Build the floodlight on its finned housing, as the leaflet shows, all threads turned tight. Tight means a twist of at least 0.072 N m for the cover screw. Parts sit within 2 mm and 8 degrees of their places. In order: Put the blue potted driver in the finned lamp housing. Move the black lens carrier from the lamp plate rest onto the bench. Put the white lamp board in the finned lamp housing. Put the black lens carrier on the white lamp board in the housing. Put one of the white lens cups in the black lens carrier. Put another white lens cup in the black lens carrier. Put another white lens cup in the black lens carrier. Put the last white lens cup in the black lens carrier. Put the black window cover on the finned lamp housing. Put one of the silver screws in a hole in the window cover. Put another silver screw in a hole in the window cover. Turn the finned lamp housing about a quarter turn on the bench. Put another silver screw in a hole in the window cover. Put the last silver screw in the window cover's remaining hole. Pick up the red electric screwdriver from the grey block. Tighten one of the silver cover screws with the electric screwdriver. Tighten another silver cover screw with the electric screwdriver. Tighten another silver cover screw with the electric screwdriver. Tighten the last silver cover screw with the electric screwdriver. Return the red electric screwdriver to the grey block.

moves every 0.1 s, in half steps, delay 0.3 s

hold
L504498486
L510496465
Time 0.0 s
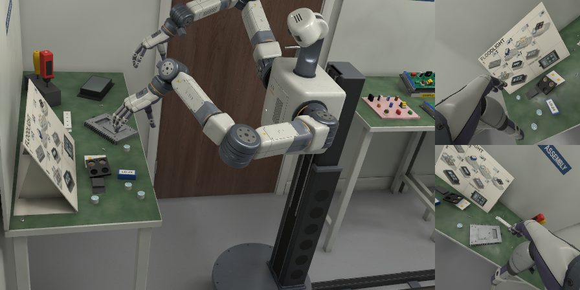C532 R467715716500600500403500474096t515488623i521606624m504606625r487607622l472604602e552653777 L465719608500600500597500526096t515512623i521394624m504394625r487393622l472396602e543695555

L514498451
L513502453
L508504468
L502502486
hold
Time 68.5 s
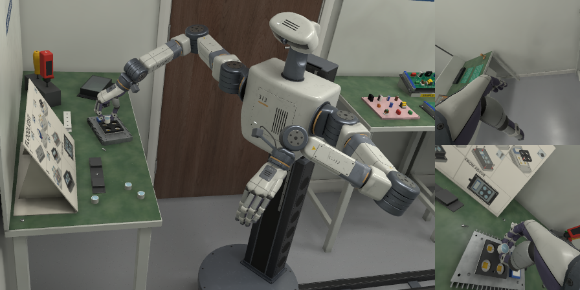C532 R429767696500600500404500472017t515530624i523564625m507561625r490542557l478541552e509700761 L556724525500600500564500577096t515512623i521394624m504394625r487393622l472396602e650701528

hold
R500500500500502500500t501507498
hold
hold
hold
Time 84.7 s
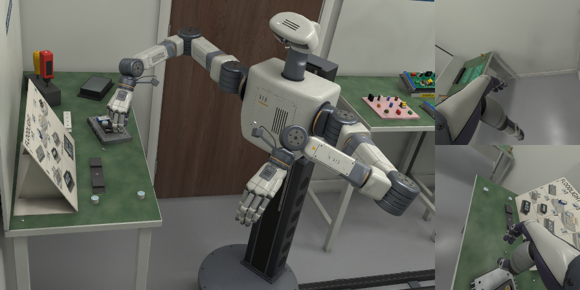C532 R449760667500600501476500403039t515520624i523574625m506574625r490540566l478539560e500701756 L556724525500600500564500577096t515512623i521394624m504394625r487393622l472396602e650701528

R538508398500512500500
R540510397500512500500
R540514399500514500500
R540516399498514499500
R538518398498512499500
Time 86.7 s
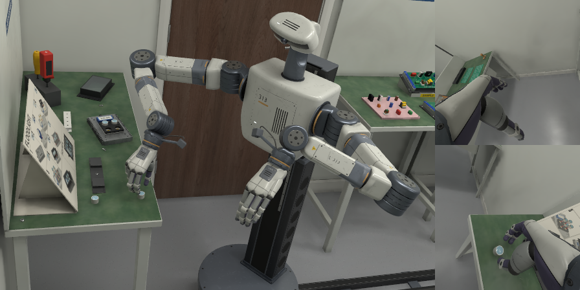C532 R474775601500600500450500414039t515520624i523574625m506574625r490540566l478539560e461710700 L556724525500600500564500577096t515512623i521394624m504394625r487393622l472396602e650701528

hold
R499504502
hold
Rt500513500i500490500m500489500
hold
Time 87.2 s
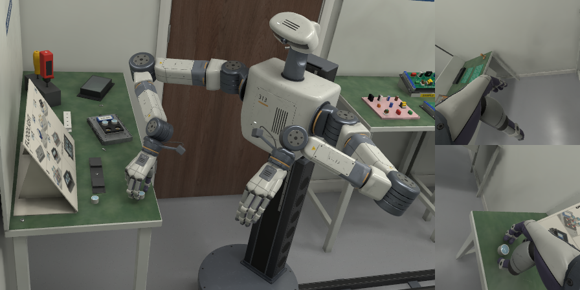C532 R474780601500600500450500413039t515520624i523574625m506574625r490540566l478539560e461712699 L556724525500600500564500577096t515512623i521394624m504394625r487393622l472396602e650701528

Ri500490500m500489500
Ri500497500
Rt500501499i500501500m500500499
Rt501506498i500499499m500500499r500500498l501501498
Rt501510497i499496499m500498498r500500497
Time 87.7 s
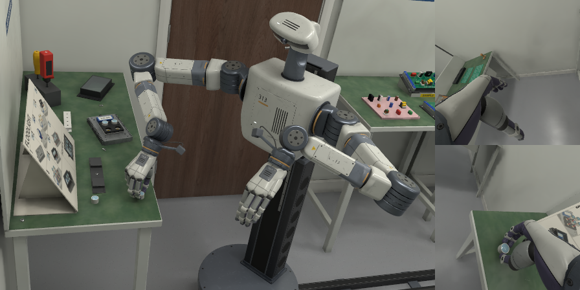C532 R474780601500600500450500413019t515530625i523565625m506563625r490540566l478539560e461712700 L556724525500600500564500577096t515512623i521394624m504394625r487393622l472396602e650701528

Rt501507498m500497499r500500497l501501497
Rt501507498i499495499m500496499r500500497
Ri499494498r500500497l501500498
Rr500500497l500500498
Rr500500497l500500498
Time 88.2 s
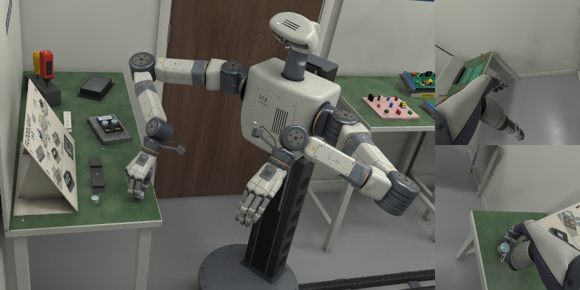C532 R474780601500600500450500413017t515532624i523566625m506563624r490540563l479540557e461712700 L556724525500600500564500577096t515512623i521394624m504394625r487393622l472396602e650701528

hold
Rt501509498i500495499r500501497l500501498
R500492500l500501498
R500484500l500501498
R500474500i499494499m500496499r500501499l500501498
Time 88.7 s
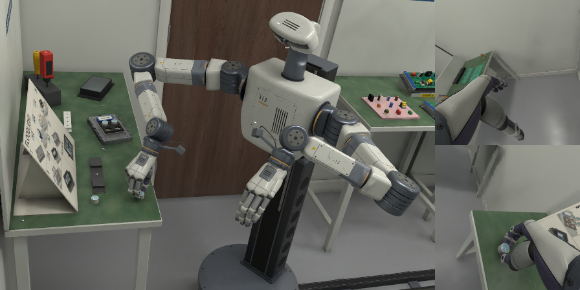C532 R474780601500600500450500413016t515532624i523565625m506562625r490540559l478540554e461712700 L556724525500600500564500577096t515512623i521394624m504394625r487393622l472396602e650701528

R499468502
R491460520500502500500
R483456543500504500500t501509497r500502499
R474458572500506500500
R467466591500508500500
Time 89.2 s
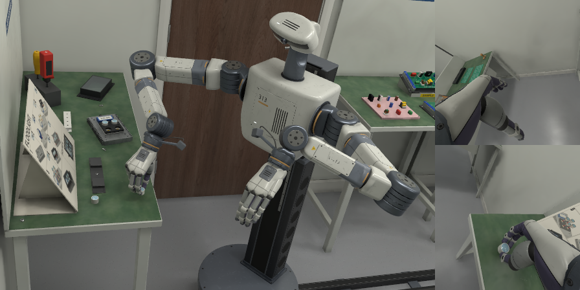C532 R474775601500600500450500414016t515532624i524565625m506562625r490542557l478542551e461711700 L556724525500600500564500577096t515512623i521394624m504394625r487393622l472396602e650701528

R464474602501508498500
R463480604501508498500
R462484602500508500500
R461486603502508501500
R461490603502508501500e576484590
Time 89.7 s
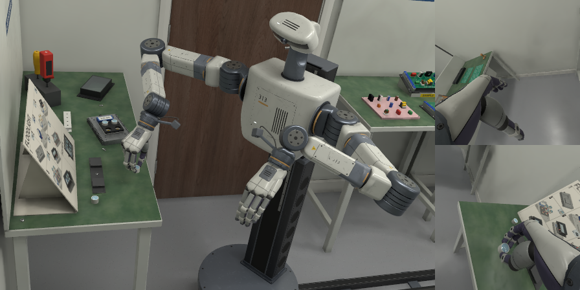C532 R467766621500600500445500417016t515532624i524565625m506562625r490543556l478542551e468705721 L556724525500600500564500577096t515512623i521394624m504394625r487393622l472396602e650701528

R461492603500508500500e580488585
R461494605500508500500e584490576
R461494605500508500500e583488564
R462498606501508498500e579486554
R462500606501508498500e576486546
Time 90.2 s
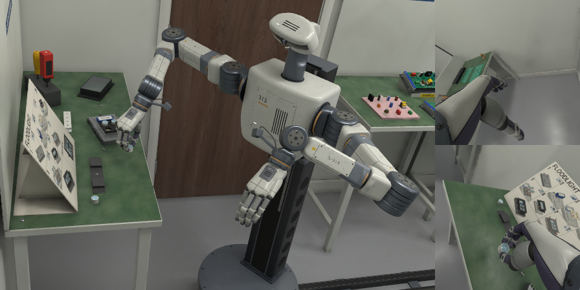C532 R457763647500600500439500421016t515532624i524565625m506562625r490543556l478542551e486701745 L556724525500600500564500577096t515512623i521394624m504394625r487393622l472396602e650701528

R461502605502508501500
R461506603502508501500
R461512603500510500500
R463520600500508500500t501509498i499493498e544500518
R470526579500506500500
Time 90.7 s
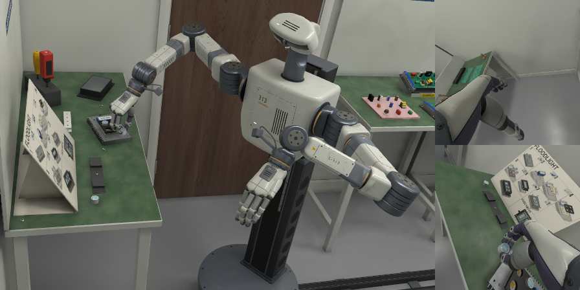C532 R447763674500600500434500425016t515532624i524565625m506562625r490543556l478542551e506697759 L556724525500600500564500577096t515512623i521394624m504394625r487393622l472396602e650701528

R481530551500504500500
R491522524
hold
R500500500
hold
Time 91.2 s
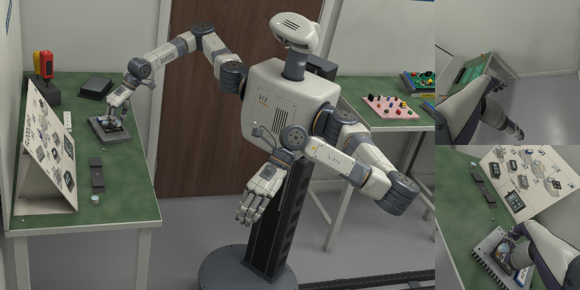C532 R440769693501600500429500429016t515532624i524564625m506562625r490543556l478542551e515697763 L556724525500600500564500577096t515512623i521394624m504394625r487393622l472396602e650701528

hold
R501504503
R501510507
R503512508
R503510503
R500508500
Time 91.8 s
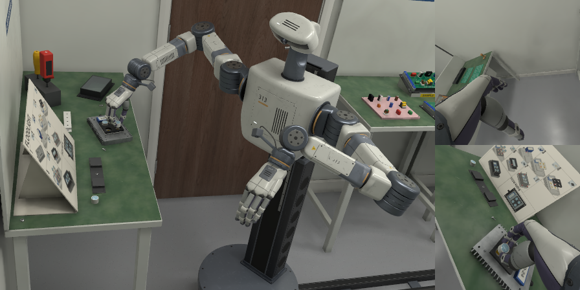C532 R440769694500600500429500429016t515532624i524564625m506562625r490543556l478542551e515697763 L556724525500600500564500577096t515512623i521394624m504394625r487393622l472396602e650701528

R498508499
hold
hold
hold
R502502501
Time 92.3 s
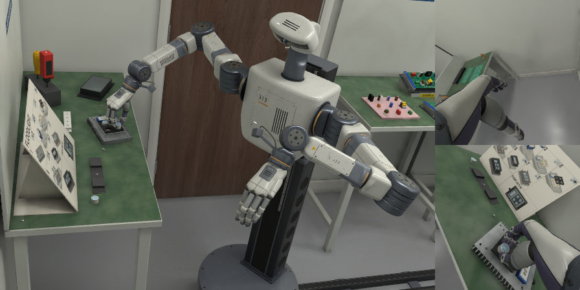C532 R440772695500600500429500429016t515532624i524564625m506562625r490543556l478542551e515697763 L556724525500600500564500577096t515512623i521394624m504394625r487393622l472396602e650701528

R500506500t501507498i499495498m500498499
Rt500502500i500498500m500499500
Rt500499500i500501500m500501500
Rt500497500i500503500m500503500
Rt500495500i500506500m500505500
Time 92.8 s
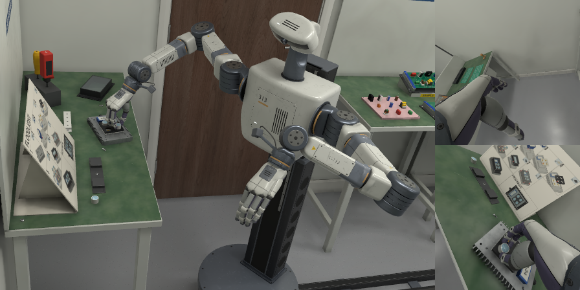C532 R441773695500600500429500429016t515532624i524564625m506562625r490543556l478542551e515697763 L556724525500600500564500577096t515512623i521394624m504394625r487393622l472396602e650701528

Rt500494500i500507500m500507500r500498504l501498504
Ri500506500l500499503
Ri500505500r500498507l501498506
Rr500500504l500499503
Rr500500504l500500503
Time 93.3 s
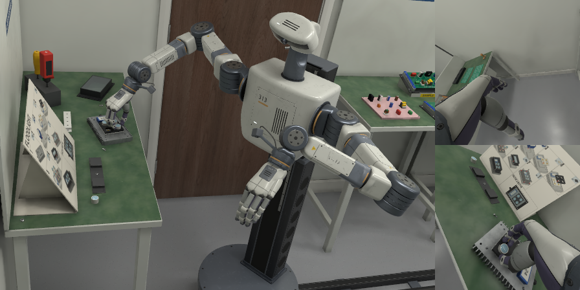C532 R440773695500600500429500429029t515525624i524571625m506568625r490542558l478540553e515697763 L556724525500600500564500577096t515512623i521394624m504394625r487393622l472396602e650701528

Rl500500502
Ri500499500r500500502
Rl500500502
Rr500499501l501500501
R500496500i500498500l501500501
R500486500r500499501
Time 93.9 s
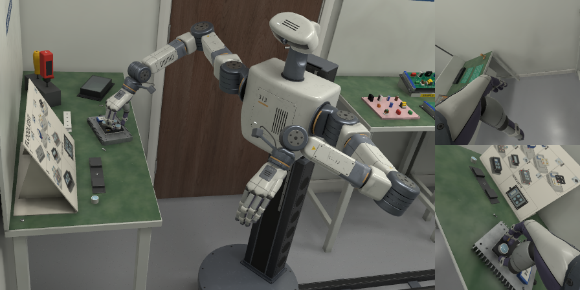C532 R440773695500600500429500429033t515524624i524574625m506570625r490541565l478539558e515697763 L556724525500600500564500577096t515512623i521394624m504394625r487393622l472396602e650701528

R502474501i500497500
R500466500
R500462485t500496500i500503500m500504500
R499458460500498500500
R498462428500494500500e462504487
R496472403500492500500e440510477
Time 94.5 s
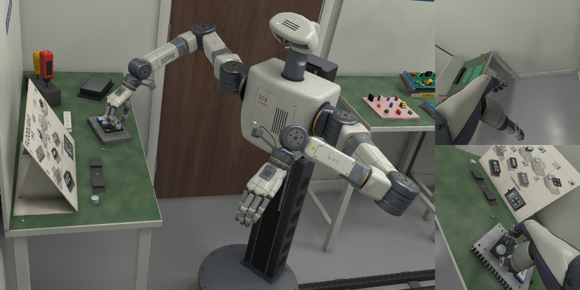C532 R441768695500600500429500429031t515524624i524570625m506570625r490540566l479539559e516696763 L556724525500600500564500577096t515512623i521394624m504394625r487393622l472396602e650701528

R496484388500492500500e422512464
R497492382500492500500
R496496379500492500500
R497498378500492500500
R498502380500492500500
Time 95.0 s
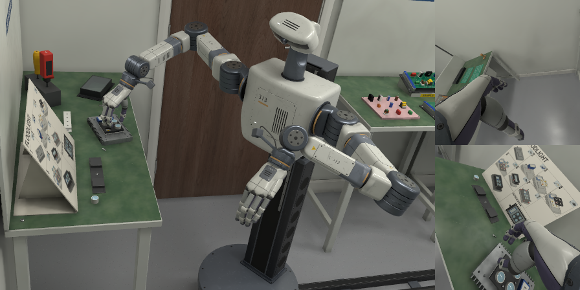C532 R440760677500600500433500426039t515520624i524574625m506574625r490540566l479539559e505697759 L556724525500600500564500577096t515512623i521394624m504394625r487393622l472396602e650701528

R497504382499492502500
R497506382499492502500
R498508380499492502500
R497510382500492500500
R497514382500492500500
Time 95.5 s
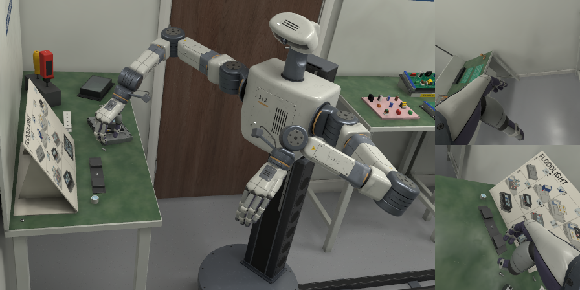C532 R439760647500600500438501421039t515520624i524574625m506574625r490540566l479539559e483701743 L556724525500600500564500577096t515512623i521394624m504394625r487393622l472396602e650701528

R497516382500492500500e446514396
R497518382499492502500e454512393
R497522382499492502500e462512390
R498530385500492500500
R497534402498494499500
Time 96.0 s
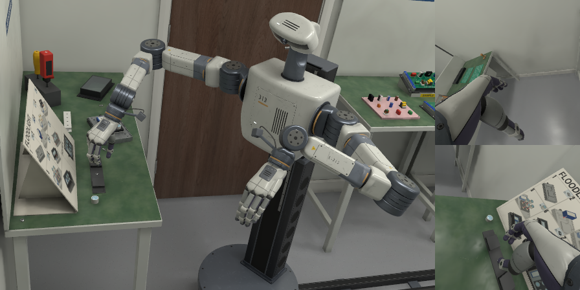C532 R438764614501600501445501417039t515520624i524574625m506574625r490540566l479539559e464706712 L556724525500600500564500577096t515512623i521394624m504394625r487393622l472396602e650701528

R499538431497494501500
R500532462
R500516487
R499504497500500500500
hold
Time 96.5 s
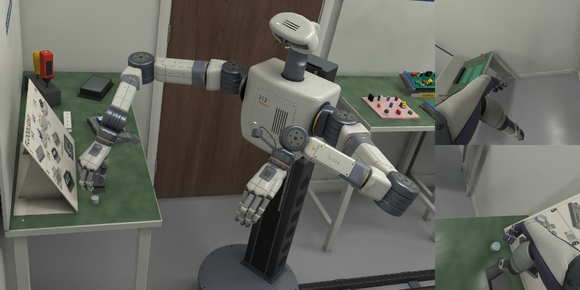C532 R438771591501600500449501414039t515520624i524574625m506574625r490540566l479539559e460710694 L556724525500600500564500577096t515512623i521394624m504394625r487393622l472396602e650701528

R500500500
R500502500
R501510498
R500520496
R500526496
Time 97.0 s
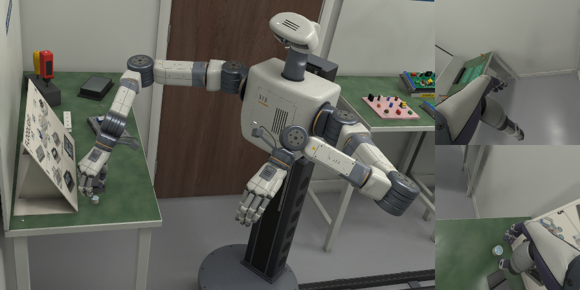C532 R438773589500600500450500413039t515520624i524574625m506574625r490540566l479539559e459711691 L556724525500600500564500577096t515512623i521394624m504394625r487393622l472396602e650701528

R499530497
R500528500
R500520500
R500510500
hold
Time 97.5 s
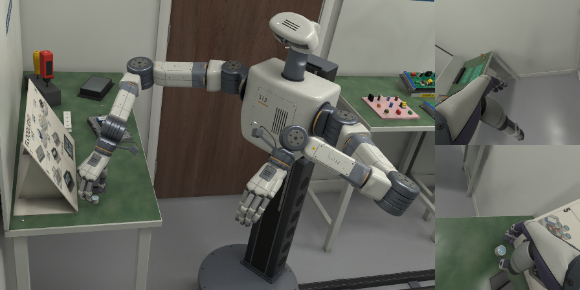C532 R438778588500600500450500414039t515520624i524574625m506574625r490540566l479539559e460713690 L556724525500600500564500577096t515512623i521394624m504394625r487393622l472396602e650701528

hold
Rt500507500i500495500m500495500
Rt500513500i500489500m500488500
Ri500489500m500488500
Rt501502500i500499500m500499500
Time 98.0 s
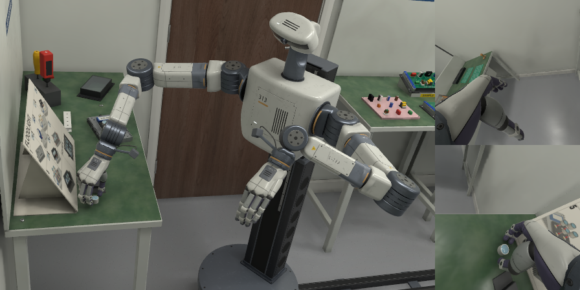C532 R438781588500600500450500413039t515520624i524574625m506574625r490540566l479539559e460714690 L556724525500600500564500577096t515512623i521394624m504394625r487393622l472396602e650701528

Rt501506498i499498499m500499499r500501498l500500499
Rt501510497i499496499m500497498r500500497l500500497
Rt501511497i499494499m500495498
Ri499494499r500500497l501500497
Rr500500497
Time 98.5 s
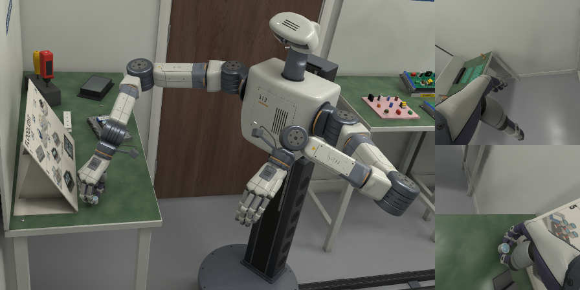C532 R438781588500600500450500413018t515531624i524566625m506564625r490540565l479539559e460714690 L556724525500600500564500577096t515512623i521394624m504394625r487393622l472396602e650701528

Rl500501498
Rm500496499r499500497l500500498
Rl500500498
R500496500r500501497l500501498
R500488500
R500478500
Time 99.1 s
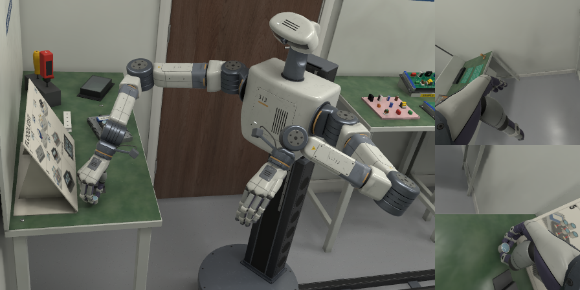C532 R438781588500600500450500413017t515532624i523565625m506563624r490540560l479540554e460714690 L556724525500600500564500577096t515512623i521394624m504394625r487393622l472396602e650701528

R500472500r500501499l500501498
R499464513
R498456534
R497456565500498500500i500494498r499501499
R496462591
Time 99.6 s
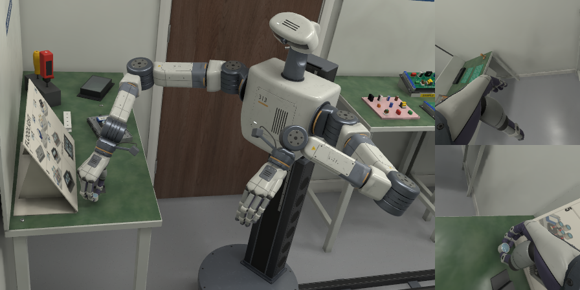C532 R438777588500600500450500414016t515532624i523565625m506563625r490541557l479541552e460713690 L556724525500600500564500577096t515512623i521394624m504394625r487393622l472396602e650701528

R493470607500496500500
R492476613
R492480613
R495484612501498498500
R495488612501496498500
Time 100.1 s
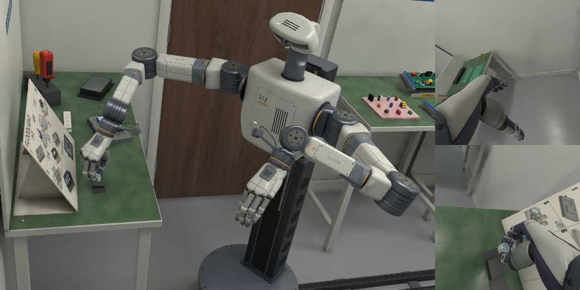C532 R437767605500600500451500413016t515532624i524565625m506563625r490542556l478542551e462708707 L556724525500600500564500577096t515512623i521394624m504394625r487393622l472396602e650701528

R494492614500496500500
R491492615
R492494613500498500500
R494496614501496498500e562486570
R494500614e564490562
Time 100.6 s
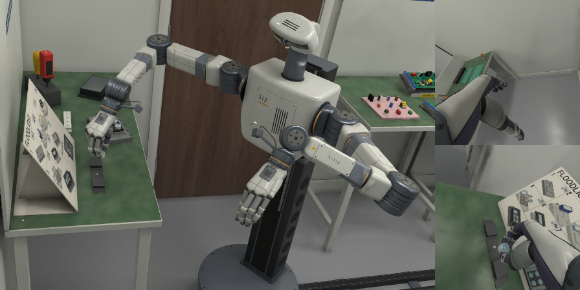C532 R435764633500600500453500412016t515532624i524565625m506563624r490542556l478542551e474703732 L556724525500600500564500577096t515512623i521394624m504394625r487393622l472396602e650701528

R492502613e567492559
R491504615500498500500e566490552
R494508614500496500500e561496544
R494514614e558500537
R495524597
